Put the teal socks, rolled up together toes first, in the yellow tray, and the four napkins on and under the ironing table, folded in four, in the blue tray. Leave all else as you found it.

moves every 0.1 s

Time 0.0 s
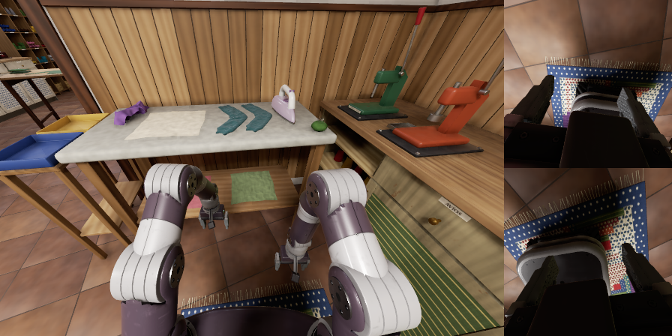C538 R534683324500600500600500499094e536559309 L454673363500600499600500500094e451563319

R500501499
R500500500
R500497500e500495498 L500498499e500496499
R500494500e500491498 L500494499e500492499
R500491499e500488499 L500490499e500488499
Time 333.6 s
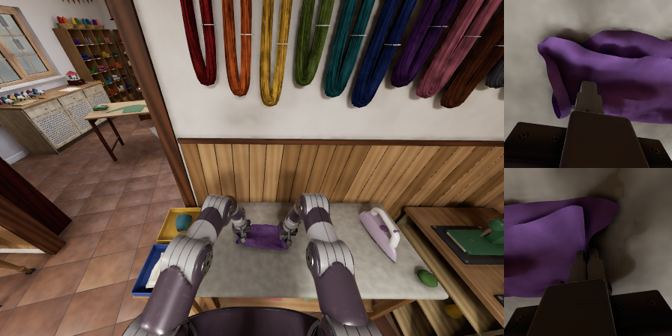C538 R541726378487599509599514500007e549608337 L488722377513599509599487500000e471607332

L500510497500501498500
L497508498500500498500
L496507498501500498500
L493505498
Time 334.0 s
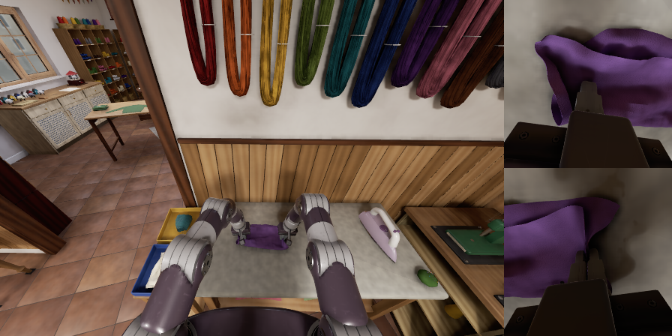C538 R541726378487599509599514500007e549608337 L487726376516598509599484500000e470610333

L489502499500500499500
L486500499
L486499498
L486500498
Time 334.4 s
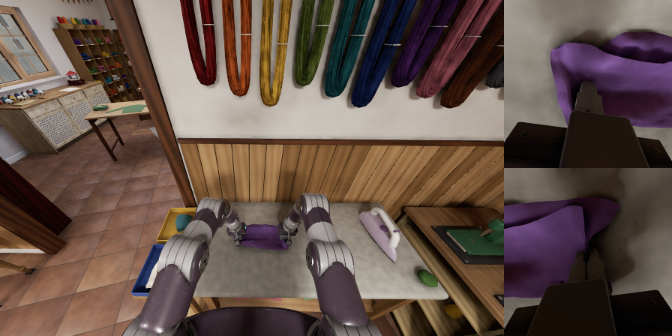C538 R541726378487599509599514500007e549608337 L481727377518598509598482500000e465610333

L487500498
L487500498
L486500499
L486500499
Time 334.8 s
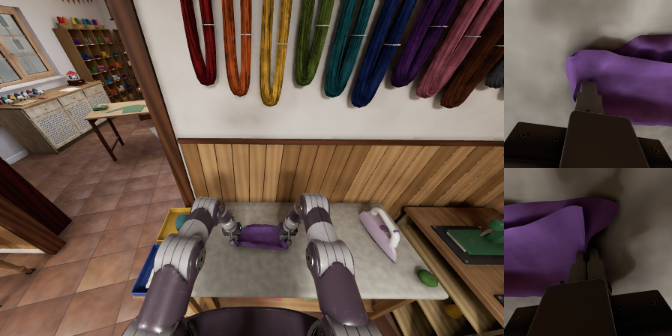C538 R541726378486599509599514500007e549609337 L475727377518598509598482500000e461610334

L485501498
L485501497
L486499498500500501500
L489496498500500502500
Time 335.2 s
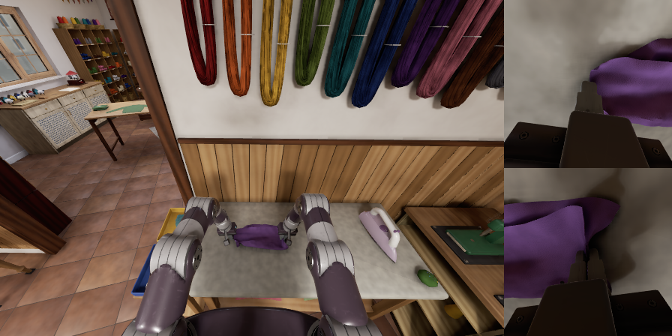C538 R541726378486599509599514500007e549609337 L468727376518598509598482500000e457609334

L490492497500500502500
L491489497500500502500
L492490497500500503500
L495494498
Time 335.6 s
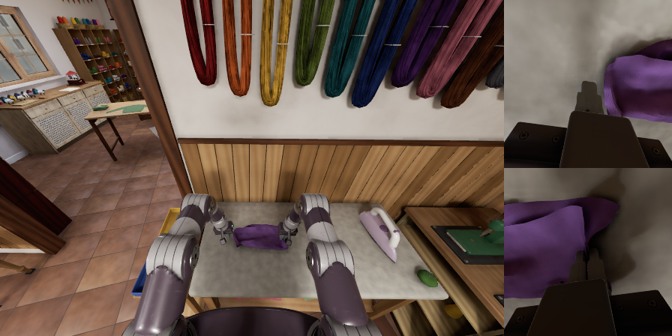C538 R541726378486599509599514500007e549609337 L464723376514599509599486500000e455605333

hold
hold
hold
R499495496 L492493495500500501510
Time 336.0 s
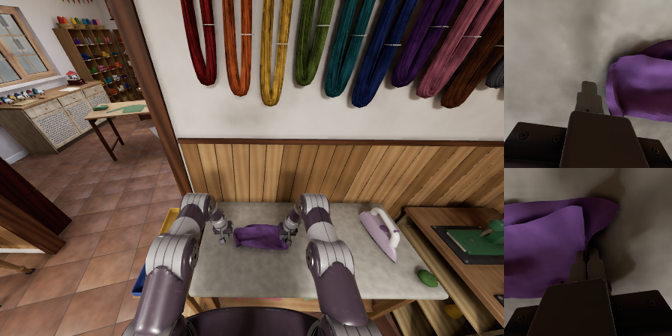C538 R541726378486599509599514499006e549609337 L463722376513599508599487500000e455604333

R497486496500500498500 L482487491500500502500
R495481497 L478484489500500502500
R494479497501500498497 L478485488500500502505
R491479497501500497500 L478489486500500502500
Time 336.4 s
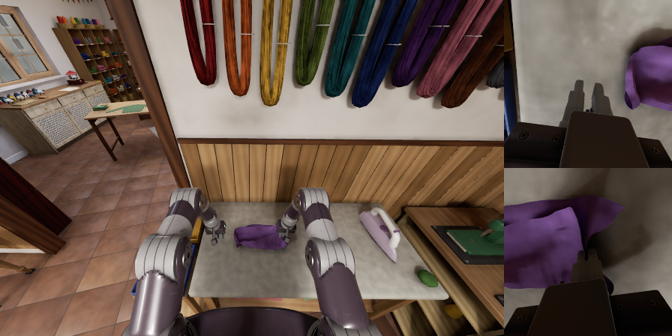C538 R539719377489599510599511499003e546601336 L454716372511599509599489500015e450597331

R487481498500500496500 L479493485501500502505
R484482499500499496504 L478496485
R483482499500499496500 L478496486500500502505
R484482498500500495500 L478496485500500502500
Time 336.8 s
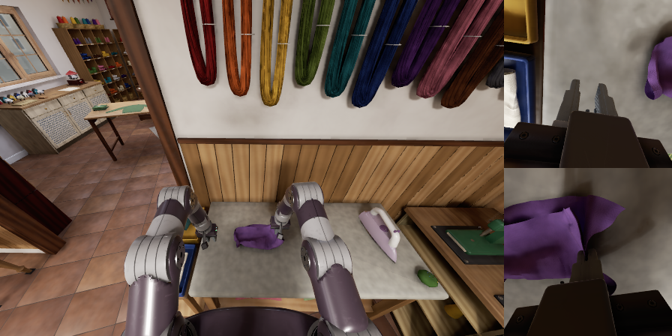C538 R531710378497599510600503500003e539593334 L443714366509599510600491500025e444593329

R484483499500500495500 L478496484501500502505
R482487499500500496500 L479497484501500502500
R479492498501500496500 L479499484501500502505
R478495498501500496500 L478500484501500502500
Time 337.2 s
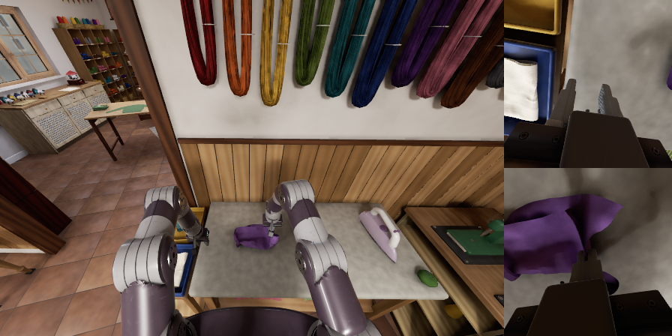C538 R522705378504599511600496500003e531589332 L433713360506599511600494499035e438590326

R478495498501500496500 L478500484502500502505
R478495498501500496500 L479500484502500502500
R478496498501500495500 L479500484501500502500
R478500498501500496500 L480502484501500502500
